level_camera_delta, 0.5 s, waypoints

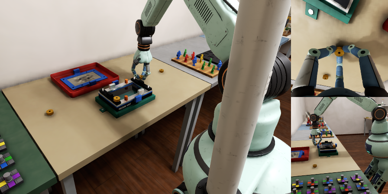R 17 481 923, 0 100 1, -63 0 78, 20, tips 0 -18 146, 15 9 146, -16 9 146. Base. Camera 509, 4 55 83, 100 -8 0

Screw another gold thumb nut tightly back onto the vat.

R497443491499392500485t500512494i486491492m514491492
